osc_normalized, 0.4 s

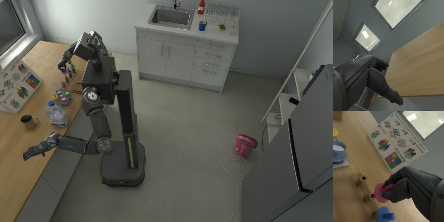R 522 -477 151, 1 -1 -100, 97 22 1, 6, tips 12 27 104, 20 45 106, 5 47 105, -8 33 51, -17 33 46. L 384 477 319, 33 8 -94, -91 -24 -34, 81, tips 12 8 104, 18 -87 105, 3 -88 106, -10 -88 102, -24 -87 86. Base. Camera -336 1173 1611, -4 -64 -77, -100 0 5

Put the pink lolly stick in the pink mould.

[-0.071, 0.363, 0.117, 0.001, 0.010, 0.012, 1.00, 0.000, 0.006, -0.003, 0.000, 0.000, 0.000, 0.001, -0.006, -0.004, 0.001, 0.002, -0.015, -0.002, 0.007, -0.009, 0.000, 0.000, 0.000, 0.000, 0.000, 0.000, -1.00, 0.000, 0.000, 0.000, 0.000, 0.000, 0.000, 0.000, 0.000, 0.000, 0.000, 0.000, 0.000, 0.000, 0.000, 0.000, 0.000, 0.000, 0.000]
